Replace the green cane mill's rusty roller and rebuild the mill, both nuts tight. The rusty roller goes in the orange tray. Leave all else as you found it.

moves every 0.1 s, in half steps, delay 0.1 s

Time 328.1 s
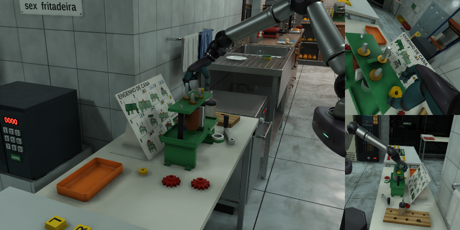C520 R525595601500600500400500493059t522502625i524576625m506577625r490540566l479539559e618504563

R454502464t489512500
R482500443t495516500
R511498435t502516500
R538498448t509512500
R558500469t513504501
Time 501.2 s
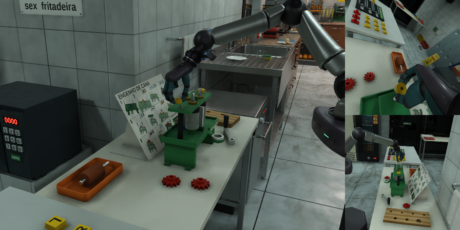C520 R505590541500600501411500455027t515524624i523565625m506566625r490542556l478542551e613513569

hold
hold
hold
R503498499
hold
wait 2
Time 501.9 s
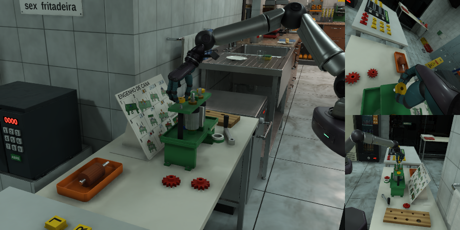C520 R508591545500600500414500449027t515524624i523565625m506566625r490542556l478542551e615516573

hold
R502500497
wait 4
R505502496498500499500
R504504493496500500500
R504510493
R503512495
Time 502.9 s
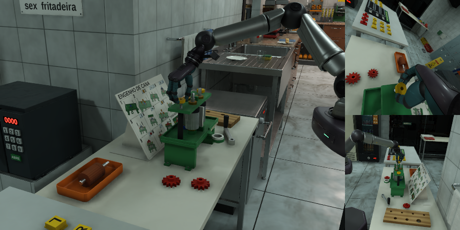C520 R508591544501600499414500449027t515524624i523565625m506566625r490542556l478542551e615517573

R504514498
R503514499500508500500
R503514499501542498500t501520494m500491497r500501499
R502510497502582497500
R502504497502608497500
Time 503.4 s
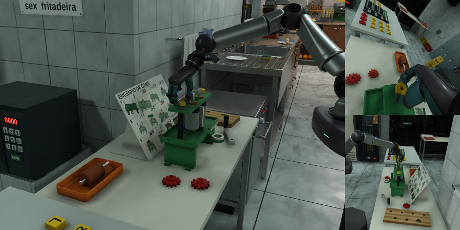C520 R508594544501600498411500454027t515524624i523564625m506566625r490542556l478542551e614516572

R504500498501614498500
R504500500500612500500
R504498500500608500500
R504498500501606498500t506520496e462464323
R504496500503590499500
